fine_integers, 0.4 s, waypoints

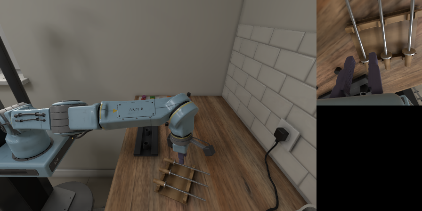R 752 -187 74, 10 -4 -99, -40 -92 -1, 25. Camera 669 -560 503, 0 87 -50, 100 0 1
75184,-18651,7414,30567,-6317,1639,2550

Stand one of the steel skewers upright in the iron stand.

76143,-17468,2828,30527,-6274,1615,2550
